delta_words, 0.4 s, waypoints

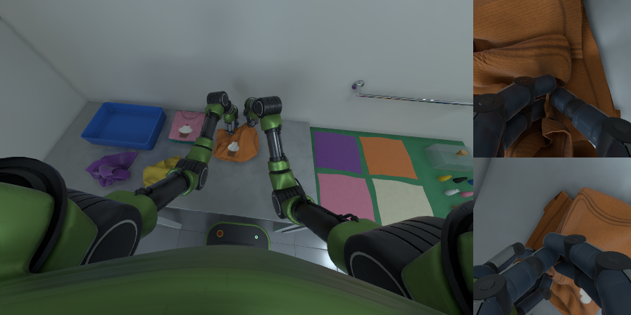R 64 637 539, -6 98 21, 50 21 -84, 0, tips 0 -3 146, 12 2 147, -12 8 147. L -18 741 547, 11 95 -28, 57 17 80, 0, tips 0 7 147, 12 -6 148, -12 -7 148. Base. Head 5 62. Camera 784, 0 88 47, 100 0 0

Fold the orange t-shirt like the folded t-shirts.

R near 1t500515492i500489494m500488495 L left 2 up 4 near 1 tipaway 1t500482491i500514493m500512494 B500500500
